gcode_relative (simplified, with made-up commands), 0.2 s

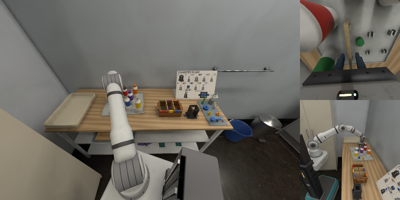R 523 -544 71, 24 10 -97, -38 93 0, 33. Base. Head -72 43. Camera -51 71 750, 22 -70 -68, -95 -31 0

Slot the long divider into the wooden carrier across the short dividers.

G91 G1 X0.0 Y0.4 Z0.2 A0.0 B0.0 C0.0 S0.5
